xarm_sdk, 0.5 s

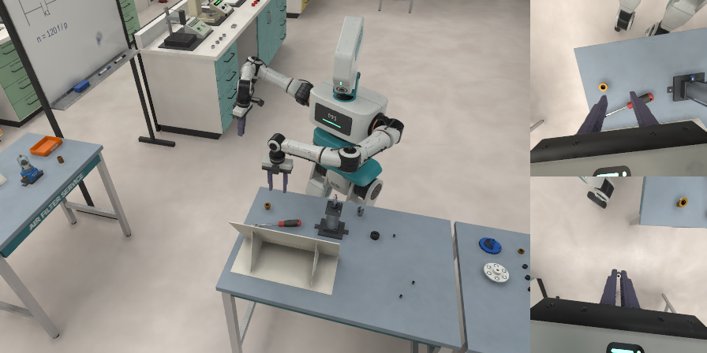R 374 -373 260, 5 -13 -99, 92 39 0, 9. L 459 -41 151, -1 1 -100, -48 88 1, 53. Base. Camera 1392 861 1348, -52 -55 -65, -71 71 -3
right.set_servo_cartesian([374.3, -373.0, 260.2, -179.8, 8.0, 113.1])
right.set_gripper_position(60)
left.set_servo_cartesian([459.3, -41.0, 150.8, 179.5, -0.2, -151.0])
left.set_gripper_position(355)
base.move(0.0, 0.0, 0.0)

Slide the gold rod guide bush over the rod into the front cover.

right.set_servo_cartesian([374.3, -373.0, 260.2, -179.8, 7.9, 113.1])
right.set_gripper_position(2)
left.set_servo_cartesian([478.9, -94.1, 73.5, 180.0, 0.0, -151.1])
base.move(-0.1, 0.0, 0.0)
